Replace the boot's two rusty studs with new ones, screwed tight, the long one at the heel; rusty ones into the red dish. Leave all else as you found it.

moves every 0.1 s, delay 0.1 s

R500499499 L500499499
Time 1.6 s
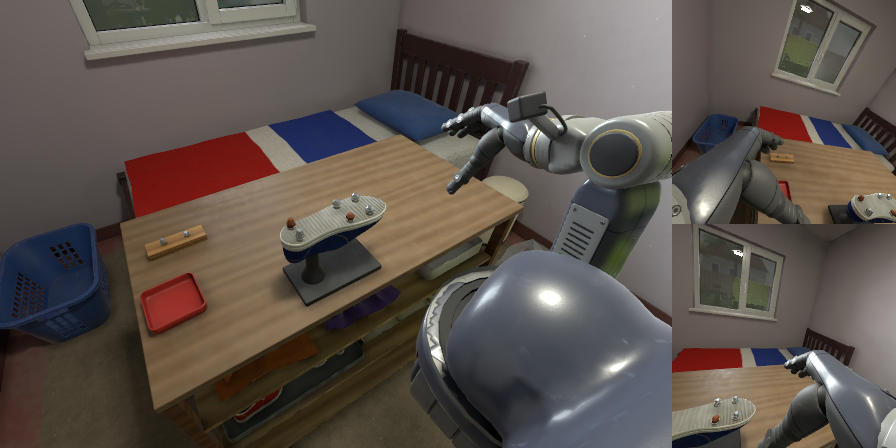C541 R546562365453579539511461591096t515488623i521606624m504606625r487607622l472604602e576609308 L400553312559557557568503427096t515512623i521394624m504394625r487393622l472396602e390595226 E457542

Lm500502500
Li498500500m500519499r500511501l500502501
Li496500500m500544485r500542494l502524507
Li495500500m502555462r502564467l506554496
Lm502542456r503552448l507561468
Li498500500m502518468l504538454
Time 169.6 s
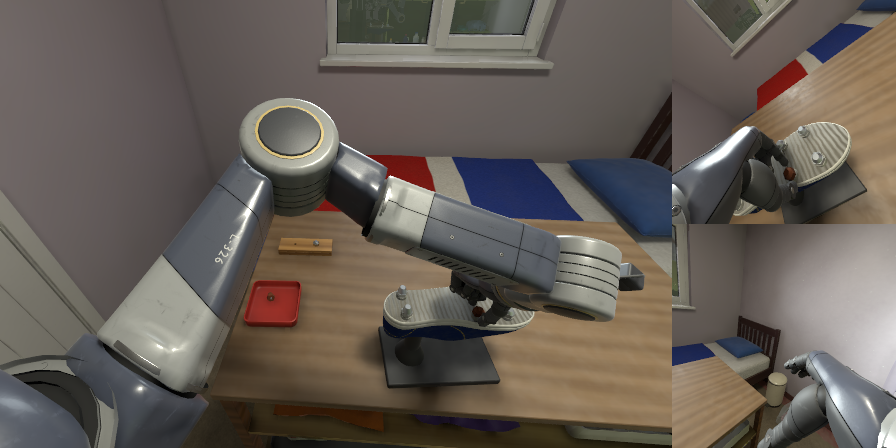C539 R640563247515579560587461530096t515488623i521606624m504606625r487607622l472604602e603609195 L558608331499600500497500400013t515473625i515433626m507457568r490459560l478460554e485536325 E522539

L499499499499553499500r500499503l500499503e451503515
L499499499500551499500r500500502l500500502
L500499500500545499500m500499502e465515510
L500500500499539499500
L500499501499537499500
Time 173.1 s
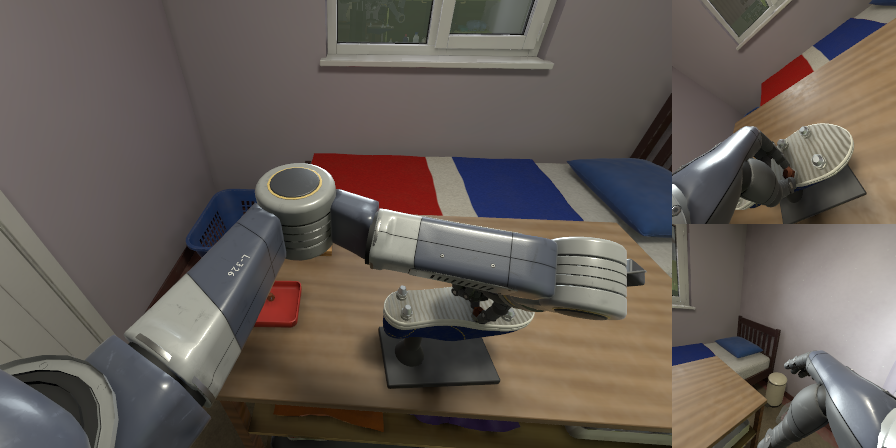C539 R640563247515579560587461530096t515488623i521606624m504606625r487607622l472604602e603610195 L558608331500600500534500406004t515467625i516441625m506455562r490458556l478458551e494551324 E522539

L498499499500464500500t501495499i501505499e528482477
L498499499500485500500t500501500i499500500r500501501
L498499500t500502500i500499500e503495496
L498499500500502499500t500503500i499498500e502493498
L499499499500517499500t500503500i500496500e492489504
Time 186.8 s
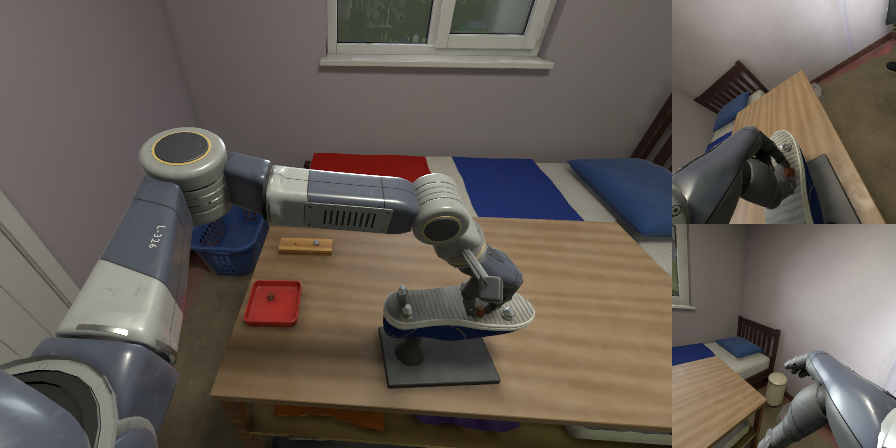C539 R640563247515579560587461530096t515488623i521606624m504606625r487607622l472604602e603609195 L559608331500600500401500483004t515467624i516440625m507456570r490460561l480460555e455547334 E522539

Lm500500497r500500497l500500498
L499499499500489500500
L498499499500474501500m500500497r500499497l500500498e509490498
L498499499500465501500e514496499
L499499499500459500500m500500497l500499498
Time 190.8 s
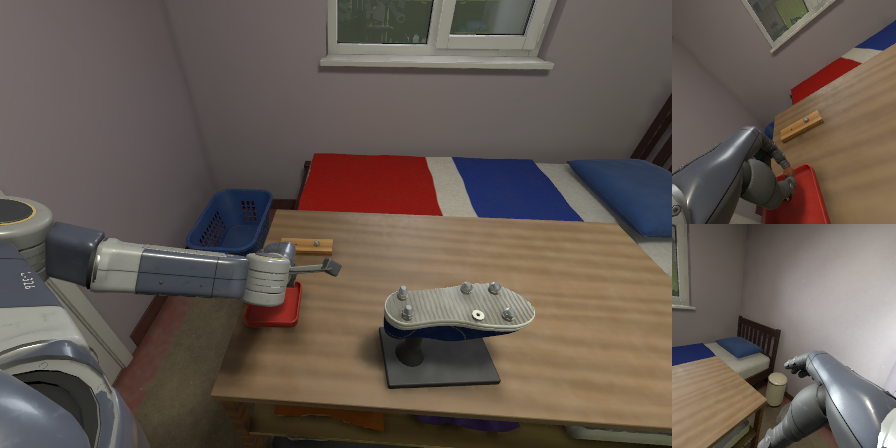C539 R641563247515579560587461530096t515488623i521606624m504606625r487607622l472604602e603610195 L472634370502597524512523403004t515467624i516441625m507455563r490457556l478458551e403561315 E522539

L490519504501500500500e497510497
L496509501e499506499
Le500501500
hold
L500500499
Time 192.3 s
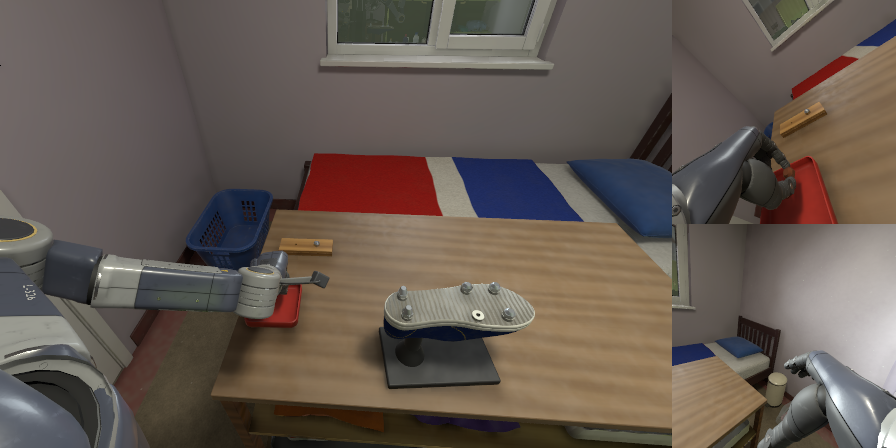C539 R641564247515579560587461530096t515488623i521606624m504606625r487607622l472604602e603610195 L469640371502597524512524404004t515467624i516441625m507455563r490457556l478458551e402563314 E522539

L499515499
L499520499
L499521499e503515501
L500517499e503510502
L499511499t502492498i501508497e503508501
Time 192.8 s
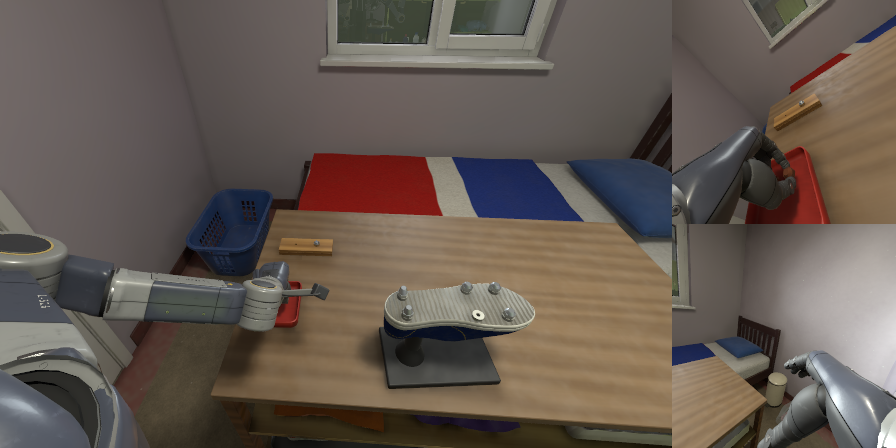C539 R641563247515579560587461530096t515488623i521606624m504606625r487607622l472604602e603610195 L469649371502597524512524404004t515467624i516441625m507455563r490457556l478458551e403569314 E522539

L499506499t500497499i500503499e501505500
L499502499t500501500i500499500e501503500
Lt500502500i500498500
Lt500503500i500497500
Lt500503500i500497500
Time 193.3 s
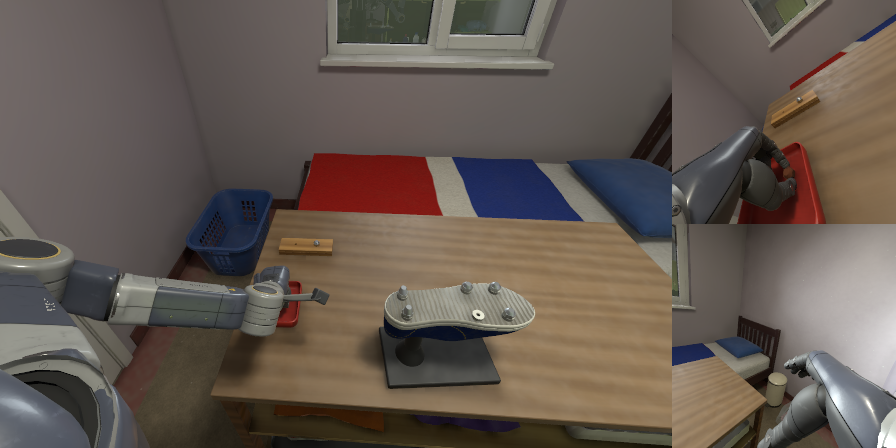C539 R641563247515579560587461530096t515488623i521606624m504606625r487607622l472604602e603610195 L469651371502597524512524404007t515469624i516439625m507455563r490457556l478458551e404572314 E522539

Li500497500m500500501r500500501l500500501
Lt500502500i500497500m500502504r500502504
L499497499i499498500m500502507r500501503l501502505
L499488499i499498500m500502508r500502506l500501503
L499478499m500500503r500501505l501503504e497483500
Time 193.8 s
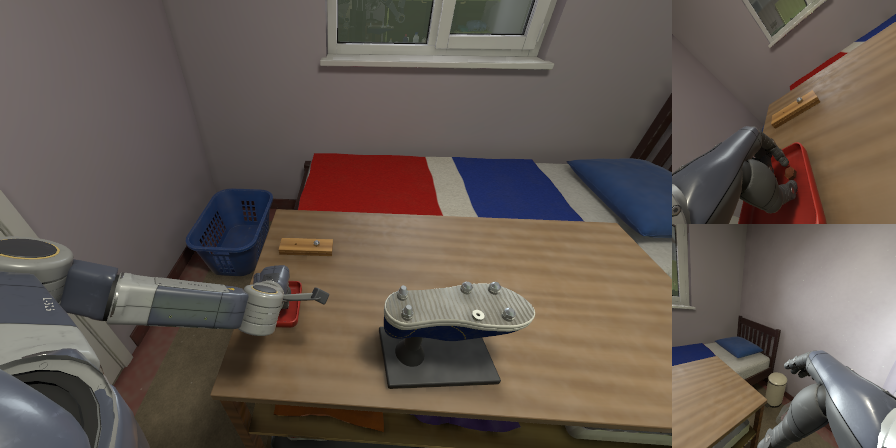C539 R641563247515579560587461530096t515488623i521606624m504606625r487607622l472604602e603610195 L469649371502597524512524404012t515472624i515434625m507457569r490459560l478460555e403570314 E522539

L500473499m500500502r500500504l501502503e497480500
L500474500m500500502r500500502l501501503e497482499
L500484499r500500502e499488500
L500494499m499500502
Lm499499502r500500502l500500501
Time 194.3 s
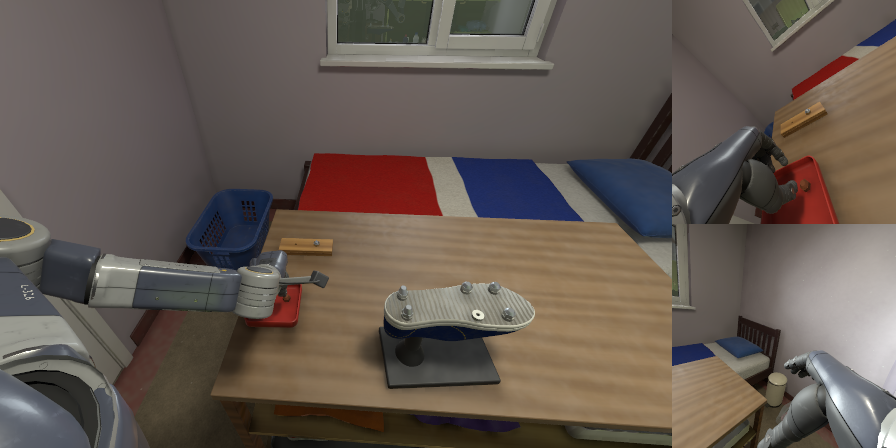C539 R641563247515579560587461530096t515488623i521606624m504606625r487607622l472604602e603610195 L469639371502597524512524404012t515472624i515433625m507458572r490460565l479461558e402563314 E522539

Lr500500501
hold
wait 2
Lt500502501i500498501
Lt499510502i499489502
Lt499523502i499475501
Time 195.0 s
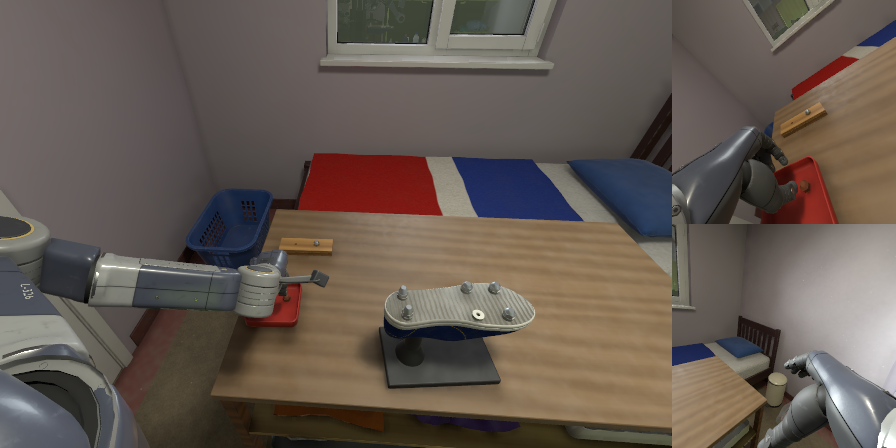C539 R641563247515579560587461530096t515488623i521606624m504606625r487607622l472604602e603610195 L469639371502597524512524404017t515475625i515429626m506457574r490460566l479462559e402563314 E522539

Lt500533499i500468498
Lt501530497i501473496
Li501485497
hold
hold
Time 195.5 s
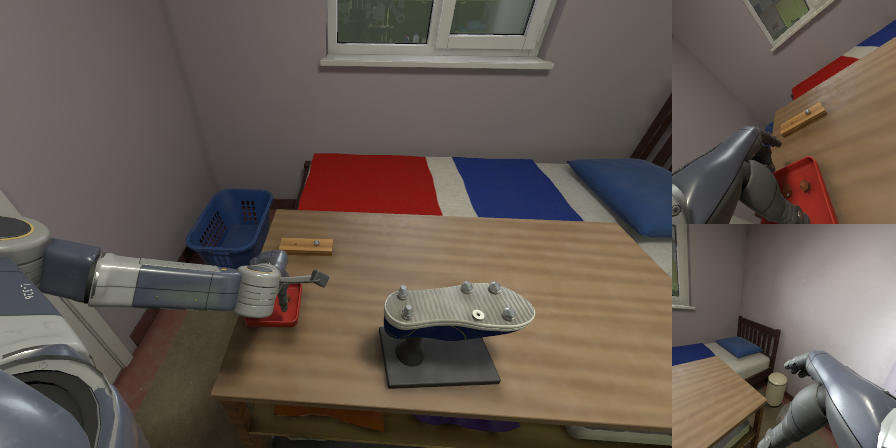C539 R641563247515579560587461530096t515488623i521606624m504606625r487607622l472604602e603610195 L469639371502597524512524404071t515511623i515394624m506457574r490460566l479462559e402563314 E522539

hold
L502499509499503500500t500487502i500508502
L506499520498507501500t500484500i500512502
L510499529497510502500t500485497i500512501e512487511
L512499534496513502500t500489492i500512495e517482514
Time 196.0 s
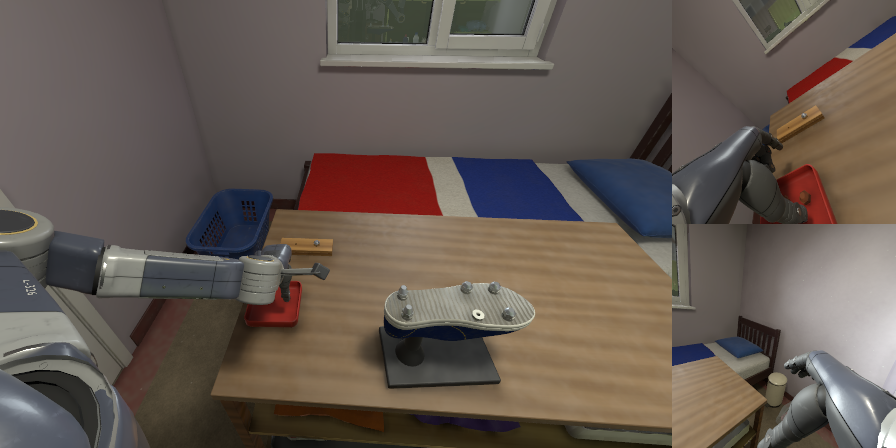C539 R641563247515579560587461530096t515488623i521606624m504606625r487607622l472604602e603610195 L471639377502598522505522403053t515499624i515404626m506457574r490460566l479462559e403561315 E522539

L512499536495515502500t501488484i500511489e520479515
L512498536494516502500t501490486i501513483
L512498535494516502500t500489490i501510487
L511498533495516502500t500489496i501510493
L511497531496514502500t500494499i500504498e525495513
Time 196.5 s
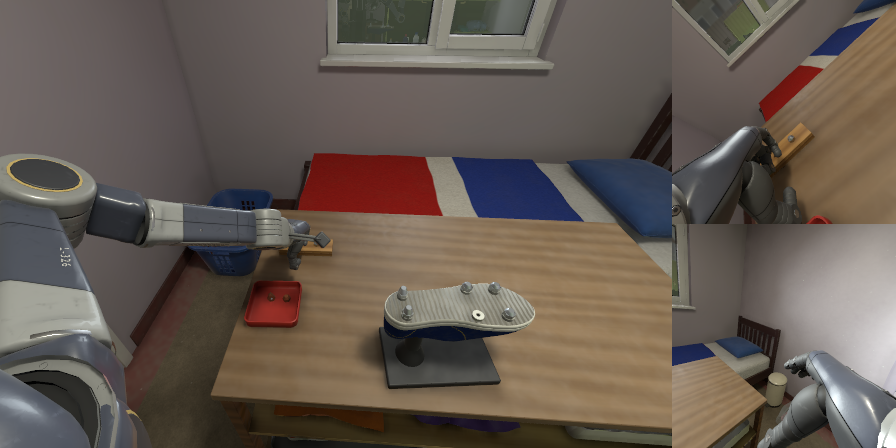C539 R641563247515579560587461530096t515488623i521606624m504606625r487607622l472604602e603610195 L478639396502599510476510403027t516482607i516424609m506457574r490460566l479462559e415550324 E522539

L511497530497513502500t500498499i500502499m500500499r500500499l500499500e516513510
L511499529496513502500i500504500m501500500r500501500e511531509
L510501531496513502500t501500500r500500501e514543510
L509507528496512501500t500499500m500500501r500500501e522544510
L506512519497509501500i500501499e523532507
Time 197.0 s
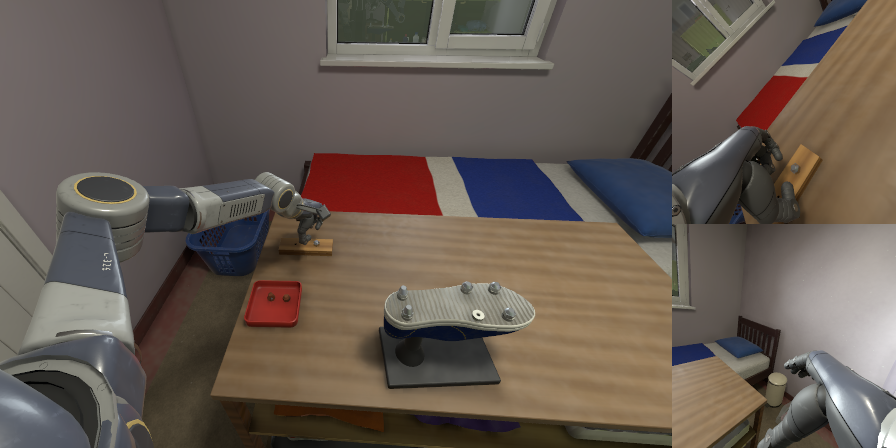C539 R641563247515579560587461530096t515488623i521606624m504606625r487607622l472604602e603609195 L484638413501600502453502412019t517477606i517430608m507457574r490460566l478461559e426559330 E522539

L503512509499505501500t500501500i500501500
L500507503t500499500i500502499r500500499
Lt500497499i500504499m500500498r500500498l501500499
Lt500499500i500500501m500500499r500500499l501500500
Lt500499501i500499501m500500501r500500501
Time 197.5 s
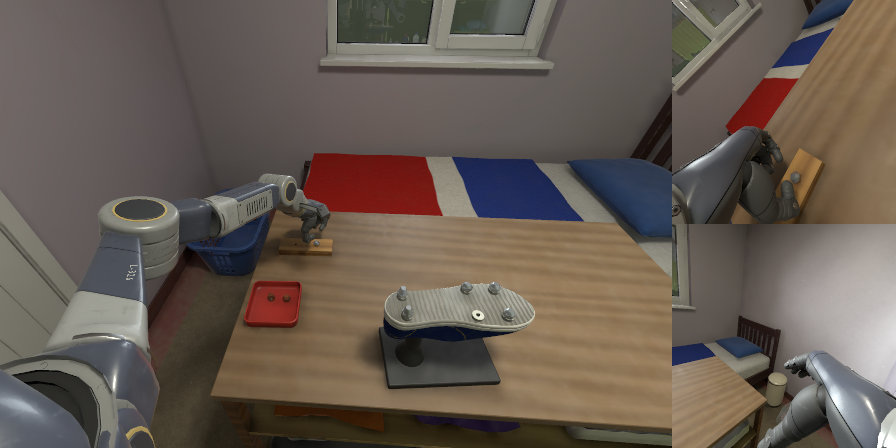C539 R641563246515579560587461530096t515488623i521606624m504606625r487607622l472604602e603610195 L486643417500600500447500415015t517475606i517433608m506457573r490460565l479461559e433569332 E522539

Lt500500501m500500501r500500501
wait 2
L499506499
L498514499500501500500
L498518499
L498517499
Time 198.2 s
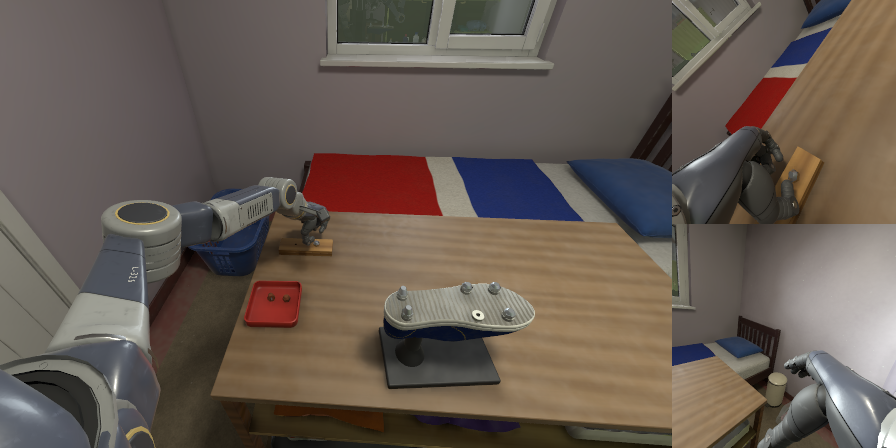C539 R641564247515579560587461530096t515488623i521606624m504606625r487607622l472604602e603610195 L485646417500600500447500415016t517475607i517432608m506457574r490460566l479461559e433572332 E522539

L499513499
L500509499
hold
hold
Lt501496500i501504500
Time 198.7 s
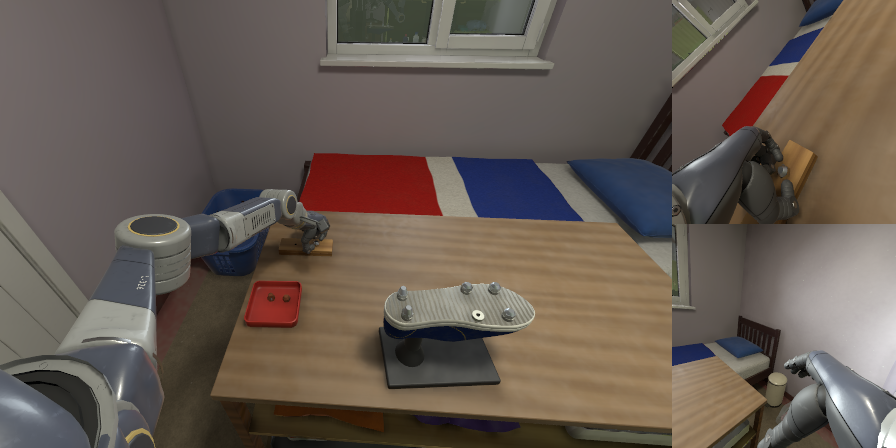C539 R641563247515579560587461530096t515488623i521606624m504606625r487607622l472604602e603610195 L485653417500600500447500415016t517475607i517432608m506457574r490460566l479461559e435576331 E522539

Lt501495500i501505500
Li500505500
Lt500497500i500505500
Li500505500
Lt500498500i501505500
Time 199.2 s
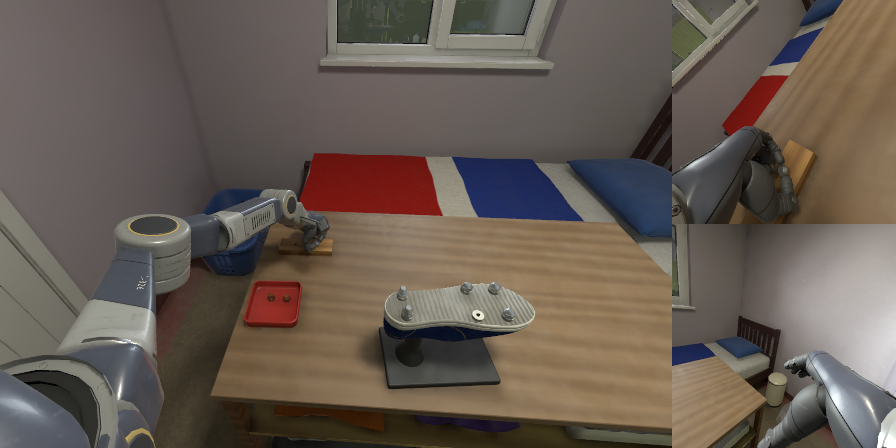C539 R641564247515579560587461530096t515488623i521606624m504606625r487607622l472604602e603610195 L485653417500600500447500415007t517470607i518438608m506457574r490460566l479461559e435576331 E522539

Lt500498500i501505500
L499500499t500500499i500502499
Lt500498498i500503498m500500498r500500498l500500499
Lt501495497i501504497m500500497r500500497l500500497
Lm500500497
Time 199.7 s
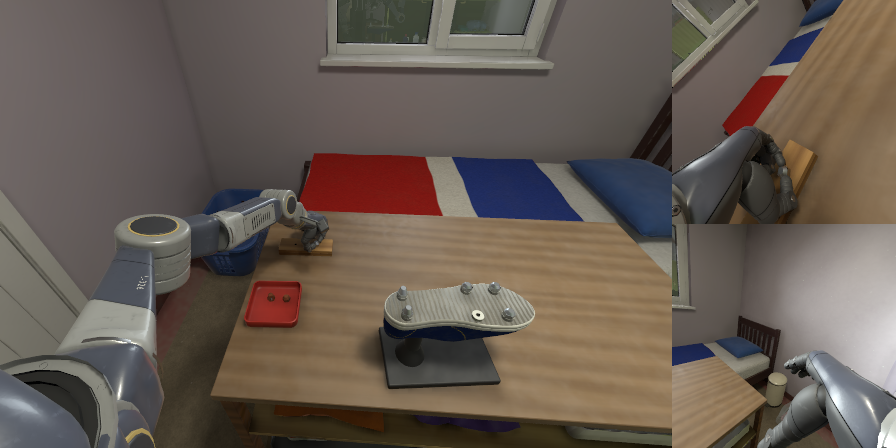C539 R641564247515579560587461530096t515488623i521606624m504606625r487607622l472604602e603610195 L485653417500600500447500415005t517469606i518441608m506457574r490460566l479461559e435576331 E522539

Lt500495498i501506497m500500497r500500497
Lm500500497r500500497l501499498
Lm500500497l501499498
Li501507497m500500497r500500497l500499498
L499499499
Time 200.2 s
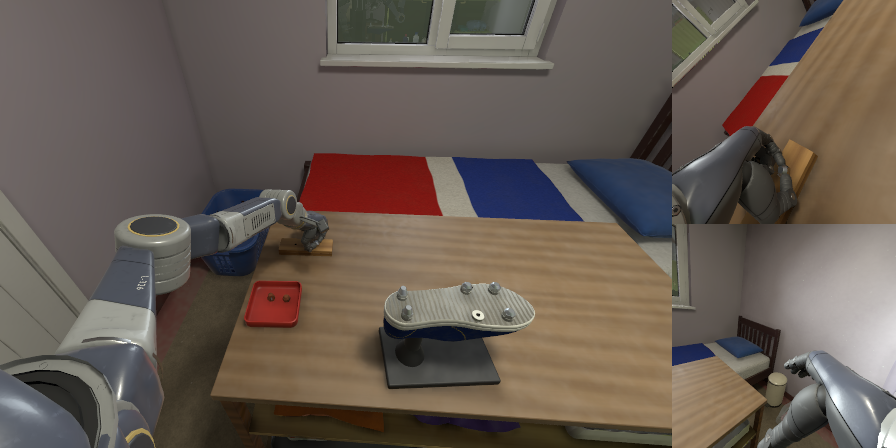C539 R641564247515579560587461530096t515488623i521606624m504606625r487607622l472604602e603610195 L485653417500600500447500415004t518468606i518440608m506457569r490460561l479460555e435576331 E522539

L499497499t500496498m500500497r500499497l500500498
L499494499
L500492499m500500497r500499498l500499498
L500490499
L500487499e498490501
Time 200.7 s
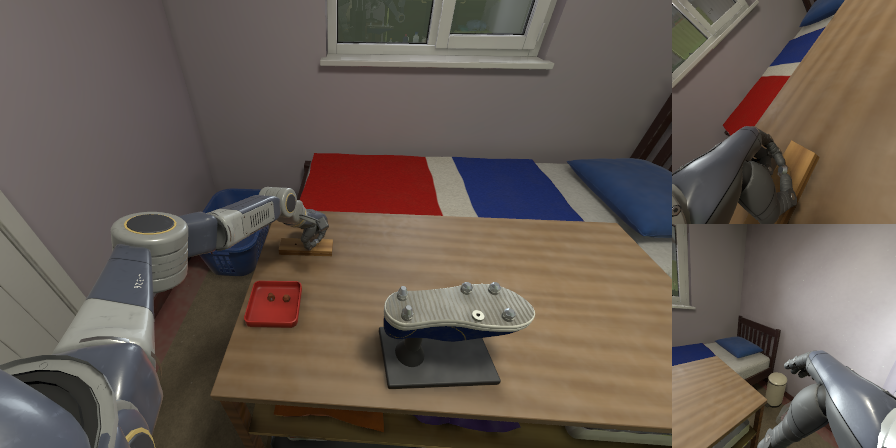C539 R641563247515579560587461530096t515488623i521606624m504606625r487607622l472604602e603610195 L485650417500600500447500415004t518468606i518440608m506457564r490459557l478459552e434574331 E522539

L501484498m500498499r500499499l500499499e497487501
L506481492500497500500e494481500
L512478485500494500500e494473501
Re500500500 L518477478500492500500r499499499e497463501
L523478472500490500500
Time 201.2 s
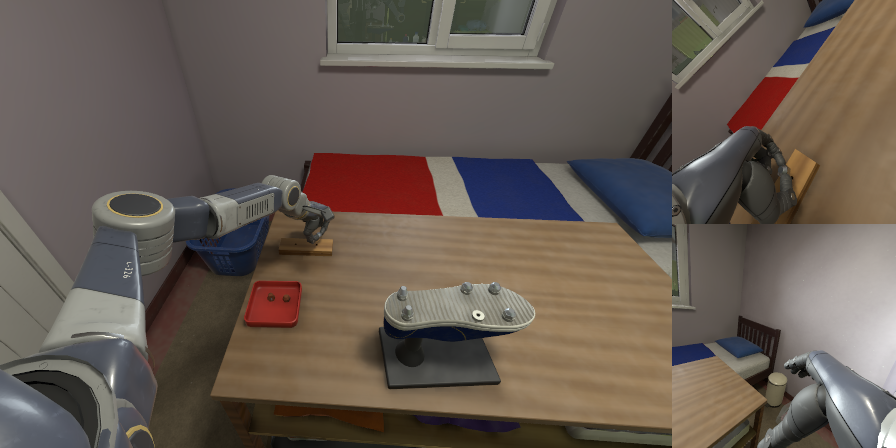C539 R641563247515579560587461530096t515488623i521606624m504606625r487607622l472604602e603610195 L488642414500600500451500413005t518468606i518440608m506455563r490458556l478458551e431565331 E522539

L526478467500487500500
L528478464500485499500e515461499
L529478463499484499500e516472499
L530478464499483500500
L530477464500482500500
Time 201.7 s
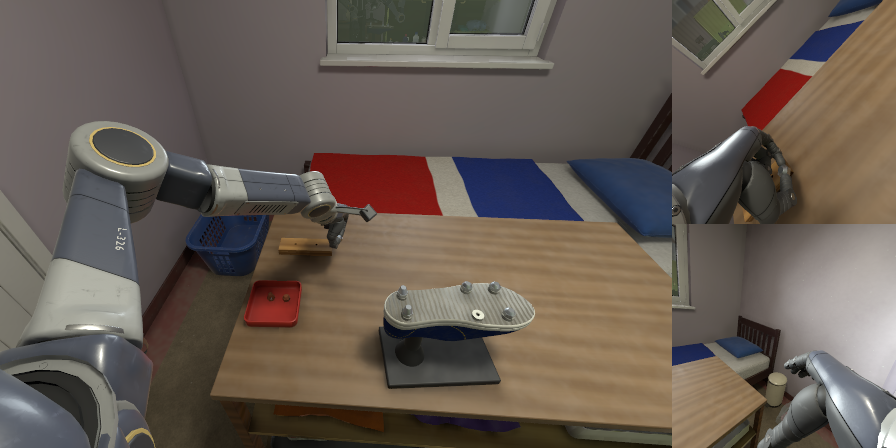C539 R641563247515579560587461530096t515488623i521606624m504606625r487607622l472604602e603610195 L502630397500600500473500404005t518468606i518440608m506455563r490458556l478458551e436543331 E522539

L530478464500482499500e522490501
L530478464499482499500e524495502
L529478464499482500500e531493501
L529478464499482500500e536489498
L530478464499482500500e540488495
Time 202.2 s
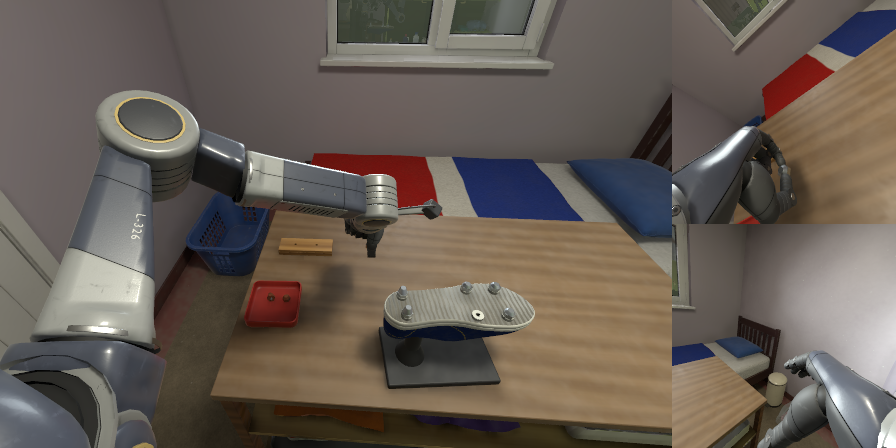C539 R641563247515579560587461530096t515488623i521606624m504606625r487607622l472604602e603610195 L519618377500600501506501400005t518468606i518440608m506455563r490458556l478458551e450536331 E522539

L530478464500482500500e542487492
L529478464500482500500e542490491
L529478464499483500500e541495490
L529480463499483500500e540500489
L530483463500484500500e542503487
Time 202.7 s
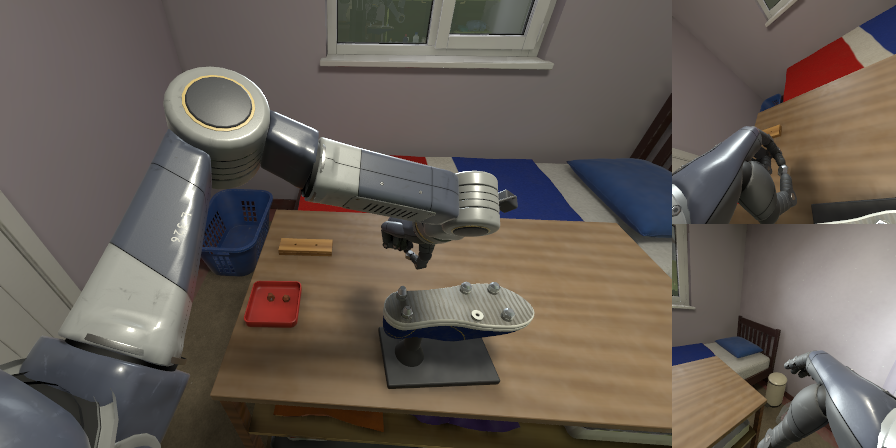C539 R641564247515579560587461530096t515488623i521606624m504606625r487607622l472604602e602610195 L536606358500600500539500408005t518468606i518440608m506455563r490458556l478458551e472530327 E522539

L531487462500485500500e543505484
L529492463500486500500e541508483
L527497466500488500500e538511483
L523503471499490500500e532512484
L517507477499492500500
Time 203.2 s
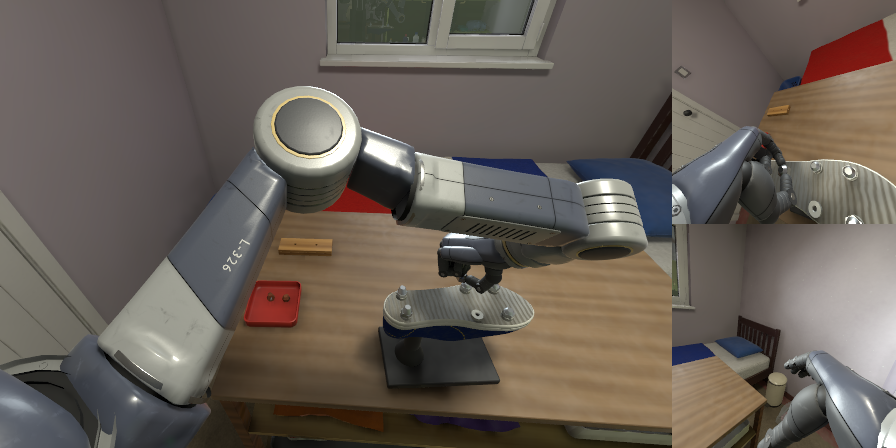C539 R640564247515579560587461530096t515488623i521606624m504606625r487607622l472604602e602610195 L553600338500600500563500422005t518468606i518440608m506455563r490458556l478458551e493533319 E522539

L510511486500495500500
L504513493
L500509498500499500500
hold
hold
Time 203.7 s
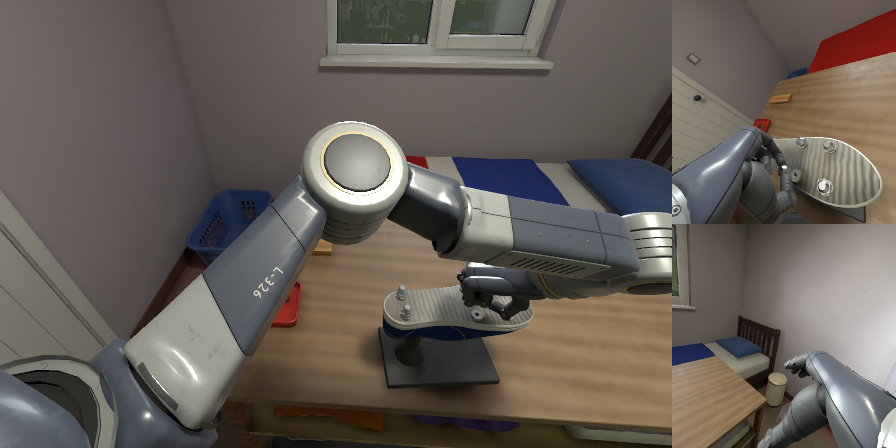C539 R640564247515579560587461530096t515488623i521606624m504606625r487607622l472604602e602610195 L558605331499600500570500428005t518468606i518440608m506455563r490458556l478458551e502538315 E522539

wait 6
L498500499
hold
hold
L498499500
hold
L498500499i502508495r500499500
L499504499t500495498i502509495
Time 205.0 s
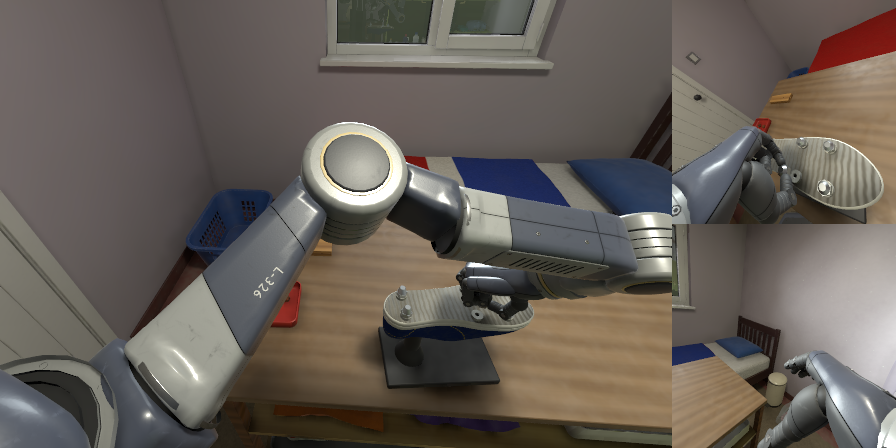C539 R640564247515579560587461530096t515488623i521606624m504606625r487607622l472604602e602610195 L558605331499600500570500428005t518468606i518440608m506455563r490458556l478458551e501538315 E522539

L498509500
L498511500
L498512500
L499510499
L499506499
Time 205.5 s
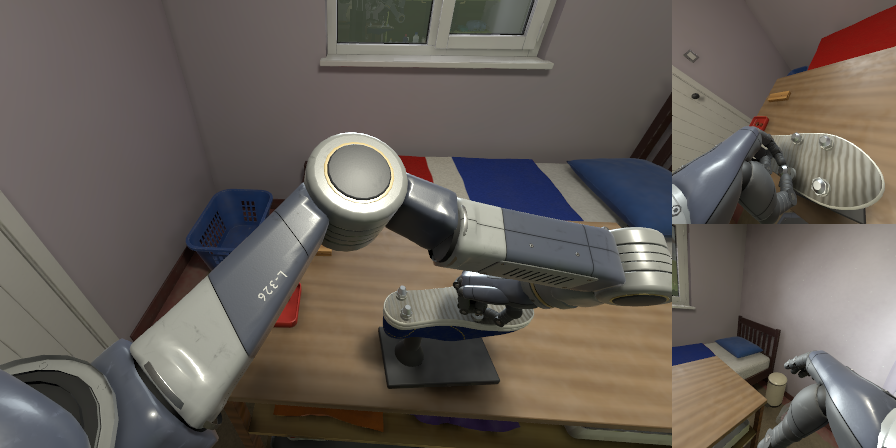C539 R640564247515579560587461530096t515488623i521606624m504606625r487607622l472604602e602610195 L558611331499600500570500428005t518468607i519441608m506455563r490457556l478458551e502541316 E522539

L498502500
L498502500500505499500
L499501500500523500500e487488506
L499501501500542500500
L499501501500551500500e465480516
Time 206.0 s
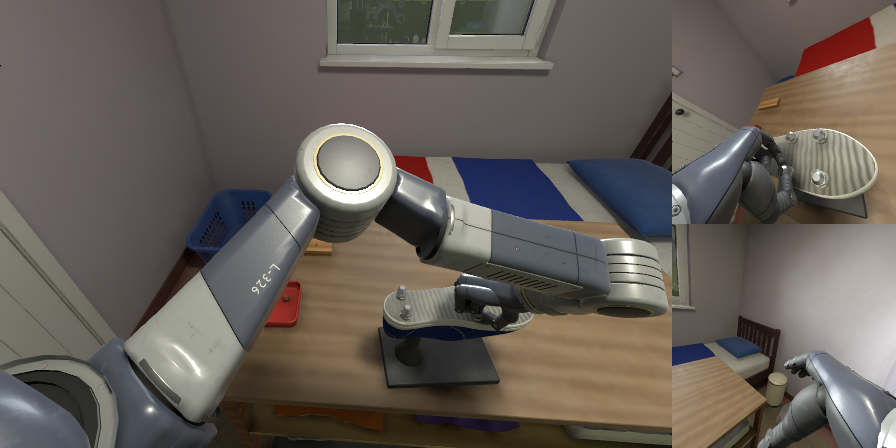C539 R640564247515579560587461530096t515488623i521606624m504606625r487607622l472604602e602610195 L558612331500600500551500414005t518468607i519441608m506455563r490457556l478458551e499540317 E522539

L499501501499553500500
L499501501499553500500e455498522
L499501500500552500500
L500501500500553499500e453504517
L500501499500552499500
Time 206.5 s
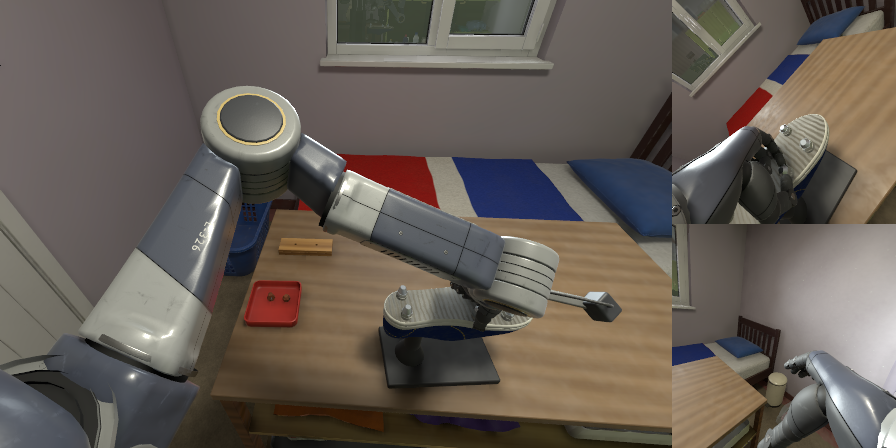C539 R640563247515579560587461530096t515488623i521606624m504606625r487607622l472604602e603610195 L559612332500600500447500415005t518468607i519441608m506455563r490457556l478458551e472534329 E522539

L499501499500546499500e463511511
L499501499500541500500
L499500499500534500500
L499498499500519499500
L499497499
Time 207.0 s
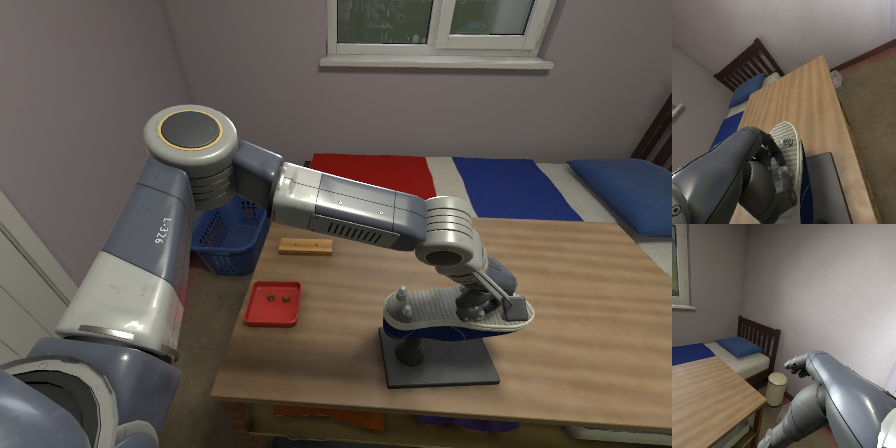C539 R641564247515579560587461530096t515488623i521606624m504606625r487607622l472604602e602610195 L559612331500600500406500465005t518468607i519441608m506455563r490457556l478458551e459540333 E522539

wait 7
Lt500496498i501506497
Lt500499499i500501499
Lt500501500i500499500
Lt500503500i500497500
Lt500505501i500497499
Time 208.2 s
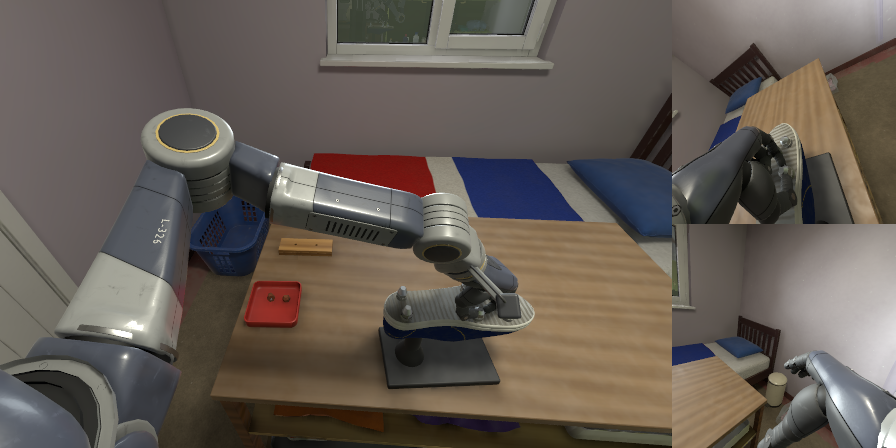C539 R640564247515579560587461530096t515488623i521606624m504606625r487607622l472604602e602610195 L559611331500600500406500467007t518469607i518440609m506455563r490457556l478458551e458541333 E522539

Lt499505501i499493500m500500501r500501501l500501501
L498500500t499504499i499493499m500501505r500502503l501502503
Li499495500m500502507r500501503l501502505
Lt500500499m500502508r500501506l500501503
Lm500500506r500501505l501502503
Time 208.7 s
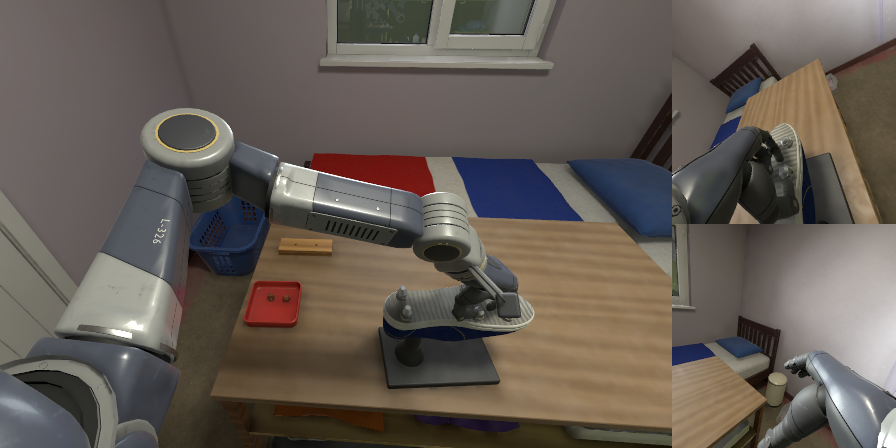C539 R641564247515579560587461530096t515488623i521606624m504606625r487607622l472604602e602610195 L559611331500600500406500467016t517475607i518432608m506456567r490459559l478460554e458541333 E522539

L499498499m500500504r500500503l501502503
L499492499r500500502l501501504e500494498
L498486499500499500500r500500502e500491497
L498484499500496500500m500500501r500500502e500490497
L499484500500492500500
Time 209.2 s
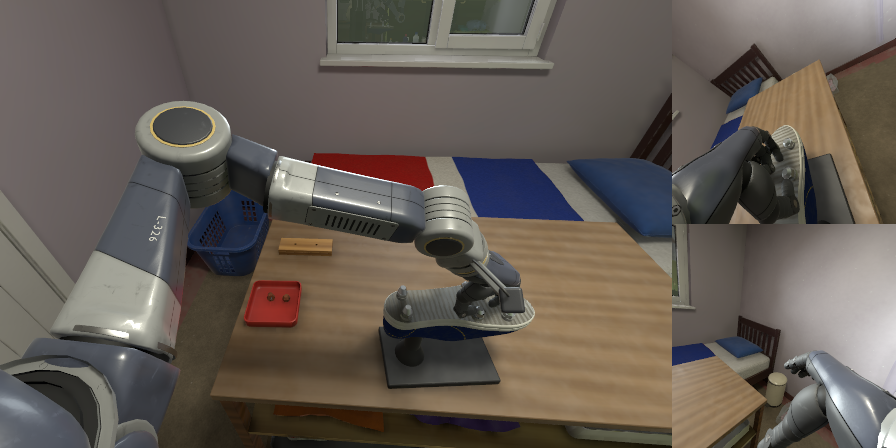C539 R641563247515579560587461530096t515488623i521606624m504606625r487607622l472604602e603610195 L559608331500600500406500466015t517474607i517432608m506457573r490459564l479461559e458539332 E522539

L499486500500488500500r500501501e505492497
L499488499500485500500e505501500
L499488499500485500500e506504501
L499490499500487500500e506503501
L498494500500493500500e504502500
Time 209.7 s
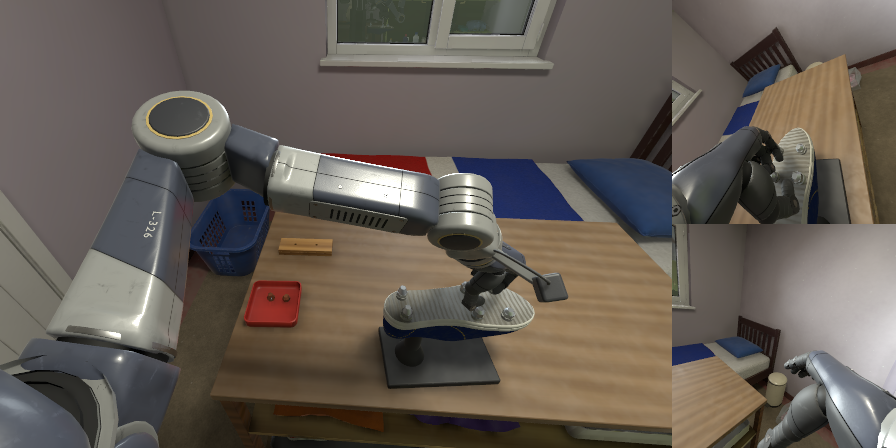C539 R641564247515579560587461530096t515488623i521606624m504606625r487607622l472604602e602610195 L559601331500600500416500446015t517474607i517432608m506457574r490460566l479461559e459536332 E522539

L498498499500498500500
hold
hold
hold
Lt500504505i498495507
Lt500515515i497482516
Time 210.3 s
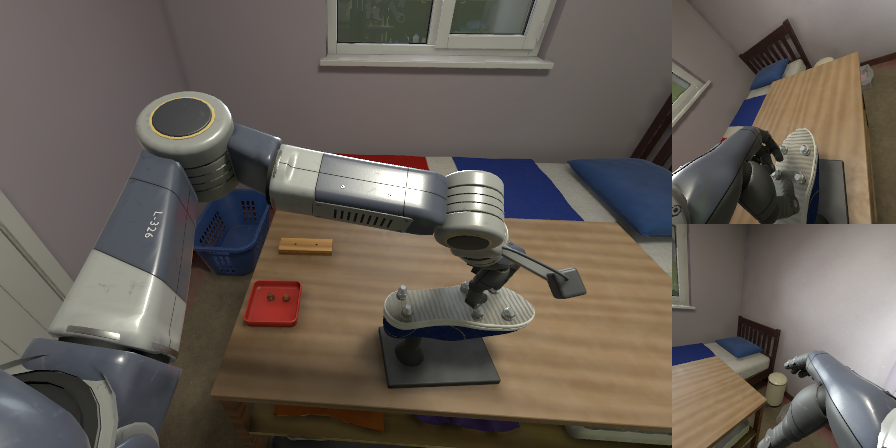C539 R640563247515579560587461530096t515488623i521606624m504606625r487607622l472604602e603609195 L559599331500600500420500440015t517474607i517432608m506457574r490460566l479461559e460537331 E522539

Lt500528517i498470515
Lt500532510i500470507
Lt499524502
Lt498512499
hold
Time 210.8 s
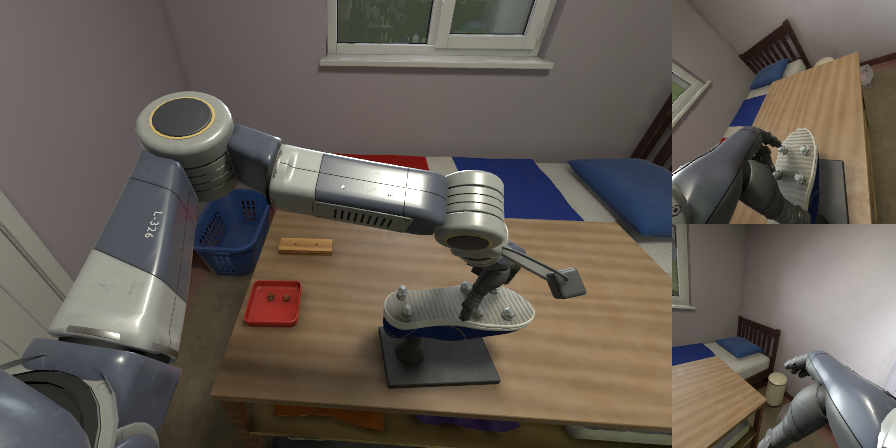C539 R640563247515579560587461530096t515488623i521606624m504606625r487607622l472604602e603609195 L559599331500600500420500440069t517510624i515395624m506457574r490460566l479461559e460537331 E522539

hold
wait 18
L499500500500496500500t500493501i500513501
L499501500500491500500t500489501i500517501
L499501499500489500500t500486501i500515501
L498501499500490500500t500487500i500514500
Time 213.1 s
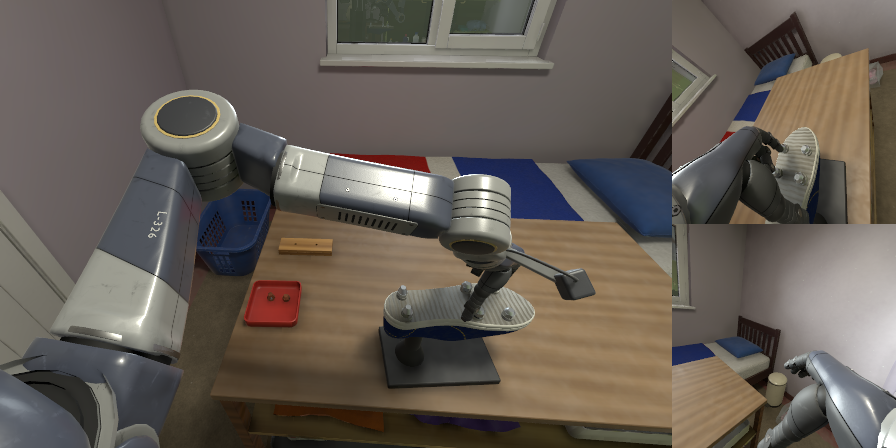C539 R641563247515579560587461530096t515488623i521606624m504606625r487607622l472604602e603609195 L559600331500600500425500434056t516504624i515409625m506457574r490460566l479461559e462536331 E522539

L498500499501490500500t499488500i500514500
L498500499500490500500t499487500i500512500e509503500
L499501499500490500500t500488500i500512500e509509502
L499501499500490500500t500489500i500510500
L499501500500490500500t500491500i500504500
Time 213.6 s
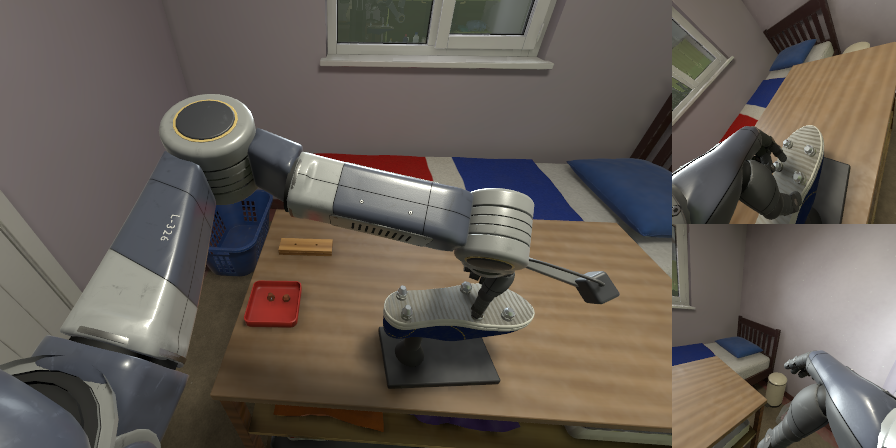C539 R640563247515579560587461530096t515488623i521606624m504606625r487607622l472604602e603610195 L559601331500600500441500419025t515483624i515430625m506457574r490460566l479461559e467537331 E522539

L498501499500490500500t500491500i500504500
L498501499500490500500t500499500i500504500
L499500499501490500500t501496499i501510499m500500498r500499498l500499498
L499500499501490500500t500499500i500501500m500499500r500499500l500499500
L499501500500489500500t500493499i500503499m500500499
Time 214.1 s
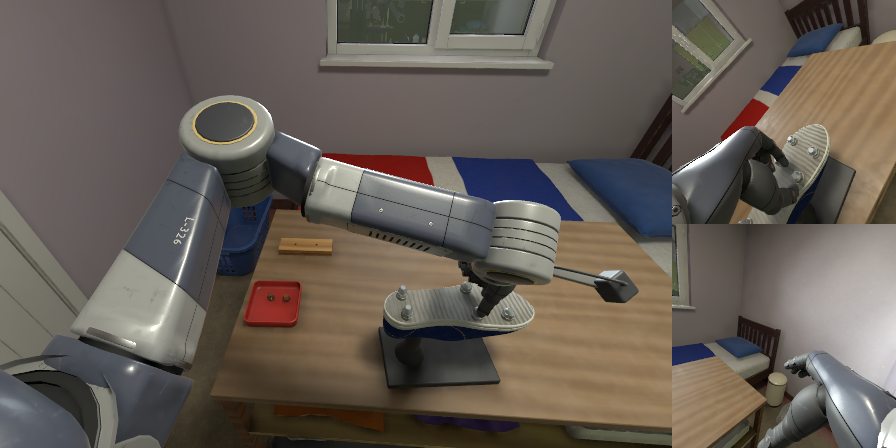C539 R640563247515579560587461530096t515488623i521606624m504606625r487607622l472604602e603610195 L559601331500600500456500410014t515476624i516437625m506457573r490460565l479461559e471537330 E522539

L498501500500489500500t500498500i499496500m500500501r500500501l500500501
L498501499500490500500
L498501499500490500500
L499501499500490500500e511498496
L499500499500490500500
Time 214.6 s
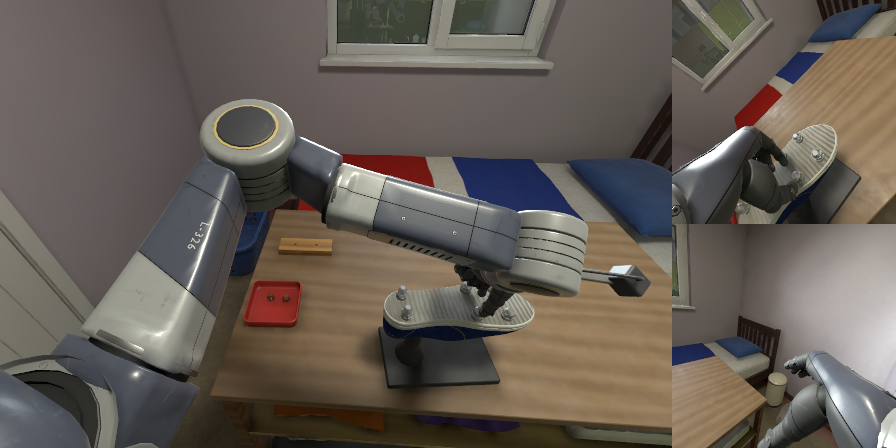C539 R640564247515579560587461530096t515488623i521606624m504606625r487607622l472604602e602610195 L559602331500600500477500403013t515473624i515434625m506456574r490459566l478460559e478537328 E522539

L499501499500491500500
L498508499500495500500
L498512500500498500500
L499512499
L499509499
